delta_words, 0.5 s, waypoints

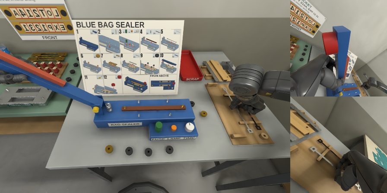R 392 437 297, 0 100 1, 99 0 15, 0, tips 18 37 106, 19 52 108, 7 43 69, -10 41 61, -21 40 55. L -292 202 246, 98 17 4, 4 0 -100, 16, tips 15 -25 124, 15 -66 126, 6 -45 62, -10 -43 55, -22 -41 51. Base. Head -4 40. Camera 445, 1 77 64, 100 -1 0

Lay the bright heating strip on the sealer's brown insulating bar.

R up 33t500504499i500497498m500501499r500501499l500500499 L right 0 tipaway 0 close 15t503485496i502516496m500500500r500500500l500500500 B500500500
